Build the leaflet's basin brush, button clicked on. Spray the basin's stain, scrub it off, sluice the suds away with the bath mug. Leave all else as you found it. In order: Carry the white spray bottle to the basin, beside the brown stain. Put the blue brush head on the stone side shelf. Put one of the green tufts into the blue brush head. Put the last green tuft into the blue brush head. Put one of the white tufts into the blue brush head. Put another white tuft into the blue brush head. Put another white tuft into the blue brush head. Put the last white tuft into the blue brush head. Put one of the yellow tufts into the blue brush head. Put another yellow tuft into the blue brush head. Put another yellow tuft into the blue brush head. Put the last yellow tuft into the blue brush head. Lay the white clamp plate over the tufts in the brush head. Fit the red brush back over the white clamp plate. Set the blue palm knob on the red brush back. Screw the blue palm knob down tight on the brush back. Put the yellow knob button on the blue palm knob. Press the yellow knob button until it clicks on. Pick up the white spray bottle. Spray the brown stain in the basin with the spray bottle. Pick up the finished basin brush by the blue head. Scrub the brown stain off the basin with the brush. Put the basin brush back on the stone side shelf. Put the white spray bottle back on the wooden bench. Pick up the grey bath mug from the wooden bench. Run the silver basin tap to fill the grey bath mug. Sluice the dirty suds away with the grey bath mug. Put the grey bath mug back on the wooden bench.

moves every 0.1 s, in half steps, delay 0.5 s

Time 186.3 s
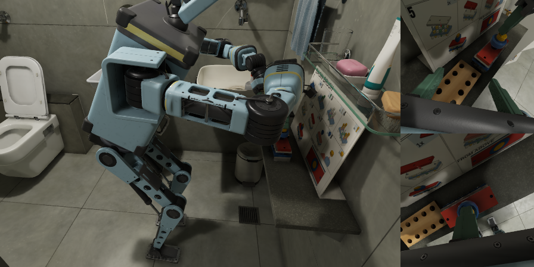C535 R582624438519598492464499407000e539575373 L583622481534564431410500456084e533592589

R500530500
R500534500
R500536500
R500538500500500502500
hold
hold
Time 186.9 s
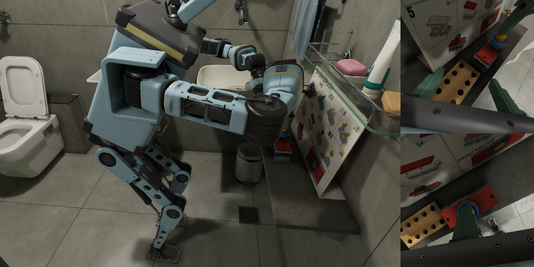C535 R582624438520598492464500407000e539576373 L583622481534564431410500456084e533592589

R500528500
R500516500
R500506500
R500498500500500500536
R500496500500500500500
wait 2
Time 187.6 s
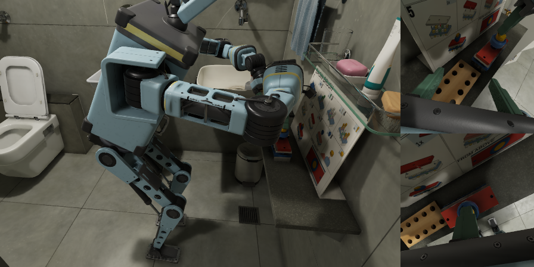C535 R582624438519598492464500407000e539576373 L583622481534564431410500456084e533592589

hold
R500500500
hold
R496508501
R492514503
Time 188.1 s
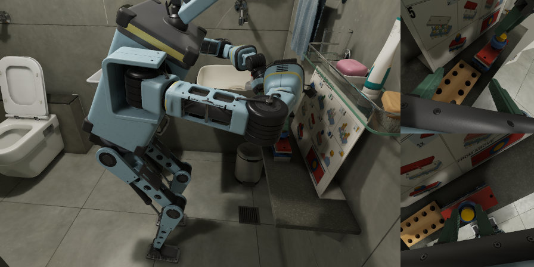C535 R582624438519598492464499407036e539575373 L583622481534564431410500456084e533592589

R490516503
R492512503e500500500
R496508501
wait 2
R500500500500500500464
hold
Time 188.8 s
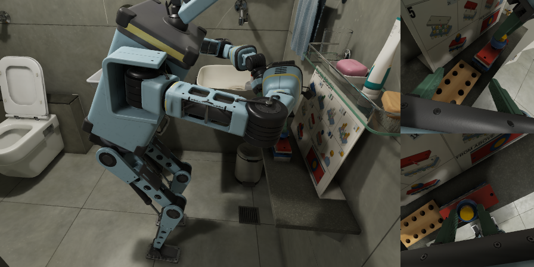C535 R581626438519598492464500407036e539577373 L584622481534564431410500456084e533592589

hold
hold
hold
hold
R500498500
R500494500
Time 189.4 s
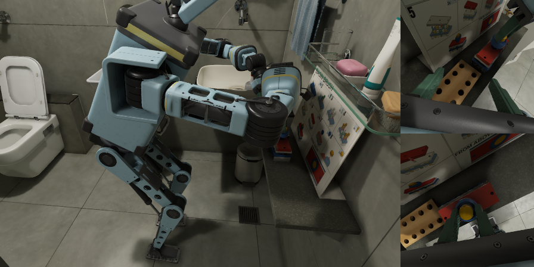C535 R580627438519598492464499407025e539576373 L584622481534564431410500456084e533592589

hold
hold
hold
R500500500
R500502500500500500519
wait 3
R498496500
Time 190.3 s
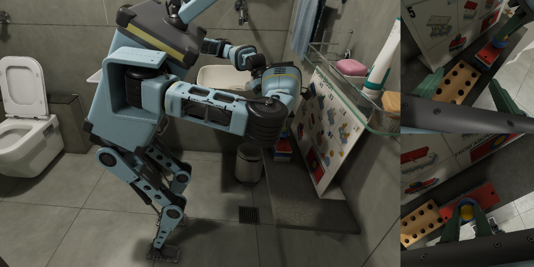C535 R581626438519598492464500407025e539576373 L584622481534564431410500456084e533592589

R488472500500496500500
R471450498500490500500
R448452488500474500500
R428466476500460500500
R425478473500458500500e469486444
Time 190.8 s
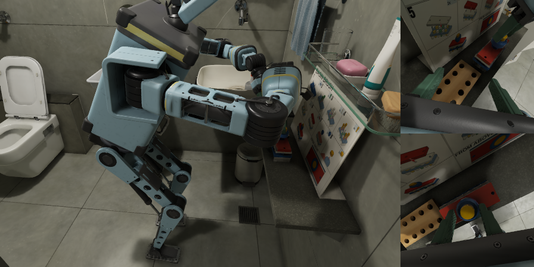C535 R580626438519598492464500407044e539576373 L584622481534564431410500456084e533592589

R438486477500464502500
R466494487498478502500
R489498496
hold
hold
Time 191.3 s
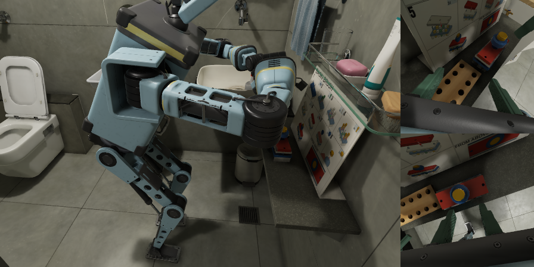C535 R568616435521598497485500401044e534572363 L583622481534564431410500456084e533592589

hold
B498504504
B495511512
R499500504 B491519521
B488525528
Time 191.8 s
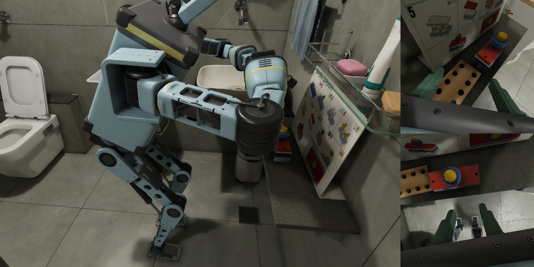C535 R562615433520598499498499400044e532571360 L584622481534564431410500456084e533592589

B485529533
B484532535
B484532535
B485529533
B487525529
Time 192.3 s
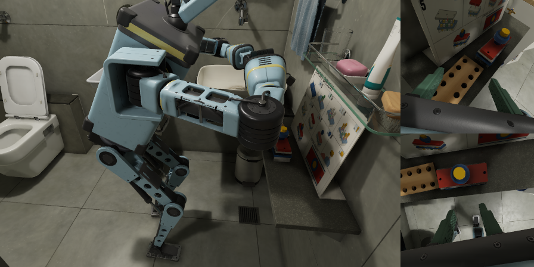C535 R561615443520598500502499400044e536571372 L581622492537564433412500452084e524592600

B491520522
B494513514
hold
hold
R501500496502500500500
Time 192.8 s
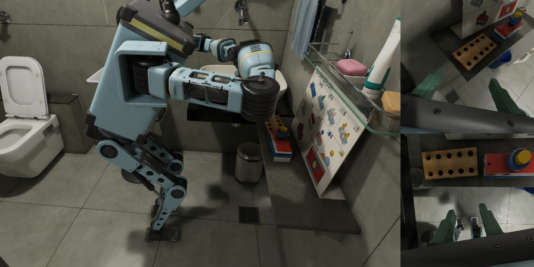C535 R557615475520598502515499401044e541571400 L570622526545564438419500442084e500592625

hold
hold
hold
hold
hold
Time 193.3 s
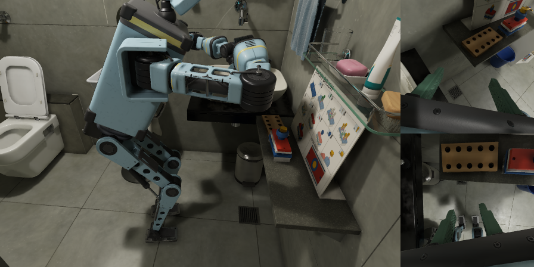C535 R555615482520598503518499402044e541571405 L566622534547564439421500439084e495592629

L506496515499484504468
L513490530498468510500
L518486540496456515500
L521484545496450517500
L522482549494448517500
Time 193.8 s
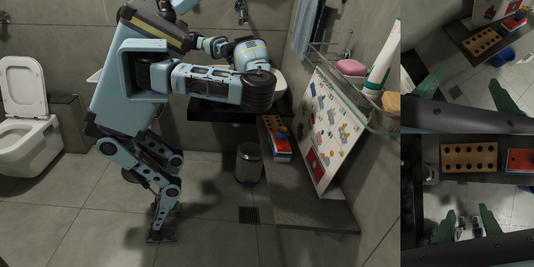C535 R555615483520598503518500402044e541571405 L566622534547564439421500439084e495592629

L520482550494446517500
L520484550497444519500
L520484550497446519500
L518484552496446517500e521482491
L516484552496446517500
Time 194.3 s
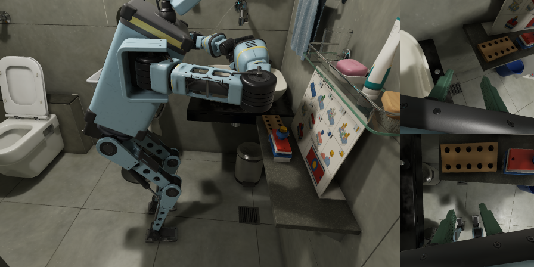C535 R555615483520598503518500402044e541571405 L571619543558569456447490416052e494591630

L516484550494446517500
L516484550495444519500
L515484548497446519500
L513482549496446517500
L512482551494446517500
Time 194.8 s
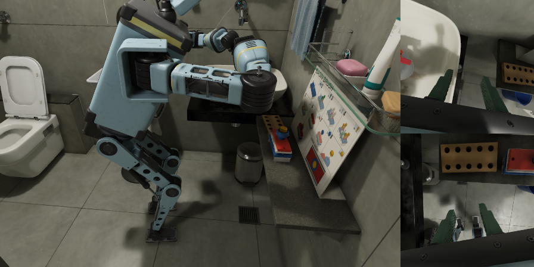C535 R555615483520598503518500402044e541571405 L576615557562577483497481402052e499588628

L512482551495446519500
L511484547497446519500e529478477
L511484545496446517500e526468482
L511484547496446517500e521452489
L511484545497446519500e522438487
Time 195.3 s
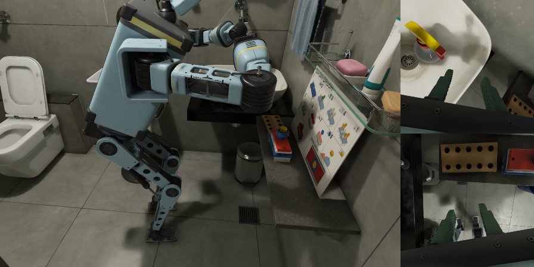C535 R555615483520598503518500402044e541571405 L579610571550586508549480415052e506586623

L509480545496448517500e518436487
L508482541496450515500e518448483
L507484535496456515500e515458482
L506488529496464513500e512464484
L504492516499480506500
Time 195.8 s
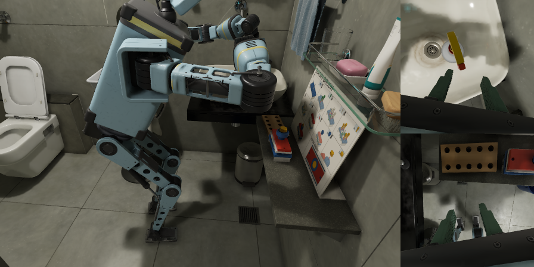C535 R555615483520598503518500402044e541571405 L582606583526594523586488451052e513575618

hold
L500500500500500500500
hold
L500504500
L501524506e493498507
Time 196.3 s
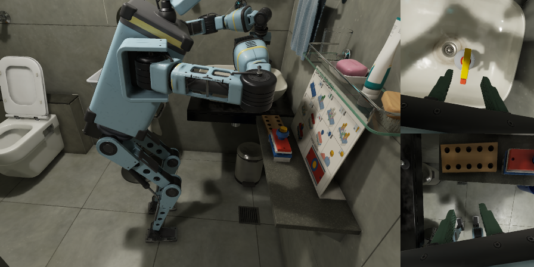C535 R555615483520598503518500402044e541571405 L584602593503597525599500489052e516564614

L500548514e492502511
L499560518
L499564518
L500556514500502498500
L500548512
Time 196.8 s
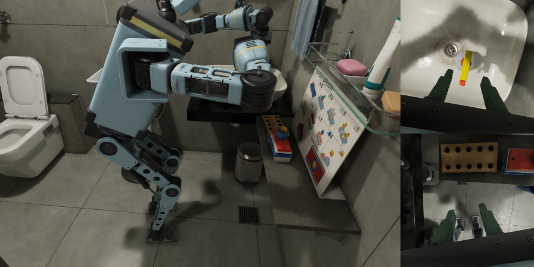C535 R555615483520598503518500402044e541571405 L585602593502597526599500490052e516564615

L500542512
L500540512
L501526506
hold
hold
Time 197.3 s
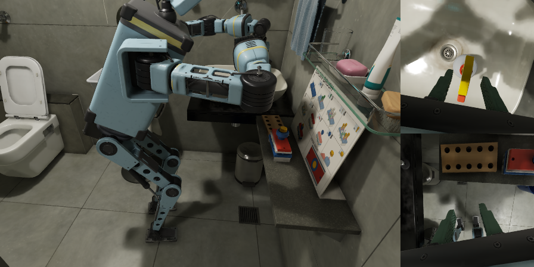C535 R555615483520598503518500402044e541571405 L585618597503597526599500489052e514570618

L500498500500500500460
L500500500500500500460
L500500500500500500460
L500500500500500500463
hold
